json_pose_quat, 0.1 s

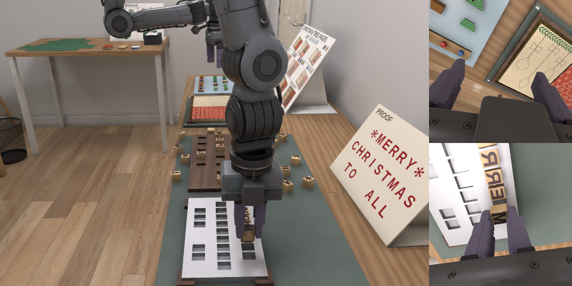R 107 -646 69, 0 0 -100, 93 -36 0, 21. L 395 242 148, 0 0 -100, 0 -100 0, 94. Base. Camera -122 -1081 465, 32 84 -43, 93 -36 -1
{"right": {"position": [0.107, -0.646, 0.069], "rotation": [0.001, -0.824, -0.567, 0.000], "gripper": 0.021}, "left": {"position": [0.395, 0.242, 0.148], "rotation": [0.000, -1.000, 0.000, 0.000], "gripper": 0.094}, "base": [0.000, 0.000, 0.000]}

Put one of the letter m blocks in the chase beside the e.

{"right": {"position": [0.107, -0.646, 0.067], "rotation": [0.001, -0.823, -0.568, 0.000], "gripper": 0.012}}
